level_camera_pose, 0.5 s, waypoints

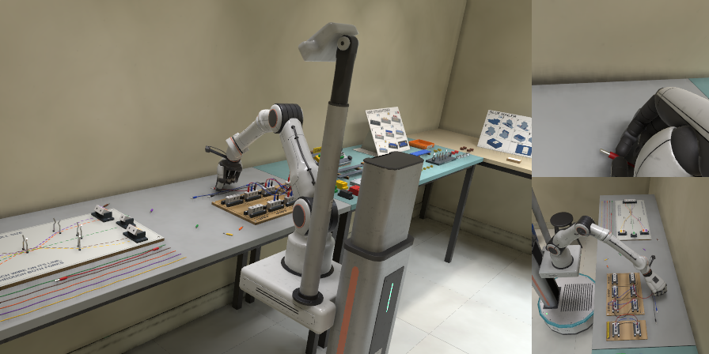R -125 787 2180, -18 98 -1, -3 1 100, 0, tips 24 53 154, 26 77 157, 9 62 105, -14 57 94, -30 55 85. Base. Camera 785, 4 31 95, 99 -12 0
R469697795482598499497501600000t500500500i500500500m500500500r500500500l500500500 B500500500

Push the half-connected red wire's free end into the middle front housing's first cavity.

Rt501504498i501496498m500500496r500501495l500501495
